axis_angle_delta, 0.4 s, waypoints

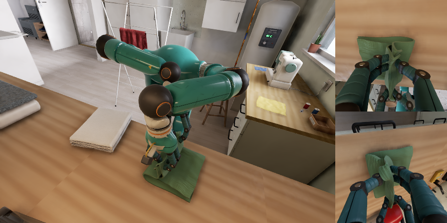R 495 224 78, 27 36 -89, 1 92 38, 4, tips 0 -15 144, 12 4 147, -12 8 146. L 615 217 76, -11 11 -99, -7 -99 -10, 5, tips 0 14 146, 12 -8 146, -12 -9 145. Camera 882 310 483, -75 -28 -60, -40 91 8

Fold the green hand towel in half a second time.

right position: 0.3 1.8 -0.8; rotation: 0.97 -0.06 0.24 11.2; gripper: 0.0; thumb: 0.0 3.2 -1.9; index: 0.0 -2.6 -1.6; middle: 0.0 -2.5 -1.4
left position: 0.5 2.5 -1.0; rotation: 0.93 0.04 0.36 3.3; gripper: 0.0; thumb: 0.0 -3.4 -2.1; index: 0.0 2.4 -1.2; middle: 0.0 2.3 -1.1
